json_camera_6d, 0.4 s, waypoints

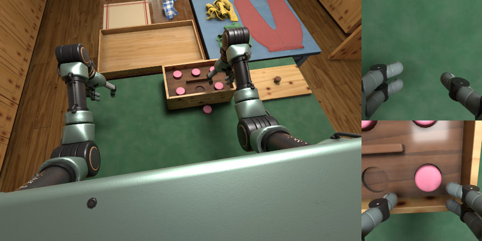R 179 -180 775, -1 38 93, 99 -14 6, 60, tips 0 -39 146, 12 38 147, -12 38 147. L -332 -108 736, -1 38 93, 99 -14 6, 46, tips 0 32 146, 12 -31 147, -12 -31 146. Base. Camera 769, 0 -41 -91
{"right": {"position": [0.179, -0.180, 0.775], "rotation": [-0.155, -0.916, 0.371, 0.988, -0.141, 0.065], "gripper": 0.060, "thumb": [0.000, -0.039, 0.146], "index": [0.012, 0.038, 0.147], "middle": [-0.012, 0.038, 0.147]}, "left": {"position": [-0.332, -0.108, 0.736], "rotation": [-0.158, -0.915, 0.371, 0.987, -0.144, 0.064], "gripper": 0.046, "thumb": [0.000, 0.032, 0.146], "index": [0.012, -0.031, 0.147], "middle": [-0.012, -0.031, 0.146]}, "base": [0.000, 0.000, 0.000]}

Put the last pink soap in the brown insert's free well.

{"right": {"position": [0.136, -0.104, 0.750], "rotation": [-0.154, -0.915, 0.372, 0.988, -0.140, 0.065], "gripper": 0.062, "thumb": [0.000, -0.040, 0.146], "index": [0.012, 0.039, 0.147], "middle": [-0.012, 0.039, 0.147]}, "left": {"position": [-0.332, -0.108, 0.736], "rotation": [-0.158, -0.915, 0.370, 0.987, -0.144, 0.064], "gripper": 0.046, "thumb": [0.000, 0.032, 0.146], "index": [0.012, -0.031, 0.147], "middle": [-0.012, -0.030, 0.146]}, "base": [0.000, 0.000, 0.000]}
